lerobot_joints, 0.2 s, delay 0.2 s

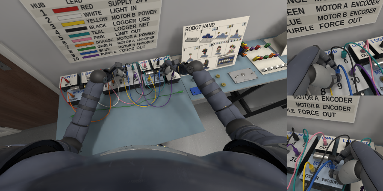R joints 21 28 -29 93 52 -52 26, 558 -99 88, -9 57 -82, 99 16 0, 1, tips 14 36 124, 16 59 126, 7 45 63, -10 43 56, -22 42 51. L joints 8 13 -16 105 19 -59 45, 551 105 86, 14 -55 -82, -97 -24 0, 1, tips 14 -36 125, 16 -59 126, 7 -45 63, -10 -43 56, -22 -42 51. Torso joints 776. Base. Head 0 63. Camera 114 0 666, 45 0 -89, 0 -100 0
{"right_j1.pos": 21.3, "right_j2.pos": 27.9, "right_j3.pos": -29.1, "right_j4.pos": 93.5, "right_j5.pos": 52.4, "right_j6.pos": -52.5, "right_j7.pos": 25.7, "right_grip.pos": 1, "right_thumb_x.pos": 14.3, "right_thumb_y.pos": 35.7, "right_thumb_z.pos": 124.3, "right_index_x.pos": 15.6, "right_index_y.pos": 58.7, "right_index_z.pos": 126.1, "right_middle_x.pos": 6.7, "right_middle_y.pos": 44.8, "right_middle_z.pos": 62.9, "right_ring_x.pos": -10.5, "right_ring_y.pos": 42.8, "right_ring_z.pos": 56.1, "right_little_x.pos": -22.2, "right_little_y.pos": 41.6, "right_little_z.pos": 50.5, "left_j1.pos": 8.1, "left_j2.pos": 13.2, "left_j3.pos": -16.1, "left_j4.pos": 104.7, "left_j5.pos": 18.6, "left_j6.pos": -59.5, "left_j7.pos": 45.3, "left_grip.pos": 1, "left_thumb_x.pos": 14.2, "left_thumb_y.pos": -36.1, "left_thumb_z.pos": 124.5, "left_index_x.pos": 15.5, "left_index_y.pos": -59.1, "left_index_z.pos": 126.3, "left_middle_x.pos": 6.7, "left_middle_y.pos": -44.8, "left_middle_z.pos": 62.6, "left_ring_x.pos": -10.1, "left_ring_y.pos": -42.6, "left_ring_z.pos": 55.8, "left_little_x.pos": -22.1, "left_little_y.pos": -41.6, "left_little_z.pos": 50.6, "t1.pos": 775.5, "forward.pos": 0.0, "left.pos": 0.0, "turn_left.pos": 0.0, "pan.pos": 0.0, "tilt.pos": 63.1}

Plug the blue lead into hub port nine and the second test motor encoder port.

{"right_j1.pos": 21.2, "right_j2.pos": 28.0, "right_j3.pos": -29.1, "right_j4.pos": 93.5, "right_j5.pos": 52.2, "right_j6.pos": -52.3, "right_j7.pos": 25.7, "right_grip.pos": 0, "right_thumb_x.pos": 16.1, "right_thumb_y.pos": 44.6, "right_thumb_z.pos": 121.3, "right_index_x.pos": 16.7, "right_index_y.pos": 50.3, "right_index_z.pos": 123.0, "right_middle_x.pos": 6.7, "right_middle_y.pos": 44.8, "right_middle_z.pos": 62.8, "right_ring_x.pos": -10.7, "right_ring_y.pos": 42.9, "right_ring_z.pos": 56.0, "right_little_x.pos": -21.2, "right_little_y.pos": 41.6, "right_little_z.pos": 51.6, "left_j1.pos": 7.9, "left_j2.pos": 13.3, "left_j3.pos": -15.9, "left_j4.pos": 104.5, "left_j5.pos": 19.2, "left_j6.pos": -58.9, "left_j7.pos": 45.1, "left_grip.pos": 0, "left_thumb_x.pos": 15.5, "left_thumb_y.pos": -44.8, "left_thumb_z.pos": 122.2, "left_index_x.pos": 16.6, "left_index_y.pos": -49.8, "left_index_z.pos": 123.7, "left_middle_x.pos": 6.6, "left_middle_y.pos": -44.8, "left_middle_z.pos": 63.4, "left_ring_x.pos": -10.5, "left_ring_y.pos": -42.7, "left_ring_z.pos": 56.4, "left_little_x.pos": -21.1, "left_little_y.pos": -41.6, "left_little_z.pos": 51.7, "t1.pos": 775.5, "forward.pos": 0.1, "left.pos": 0.0, "turn_left.pos": 0.0, "pan.pos": 0.0, "tilt.pos": 63.1}
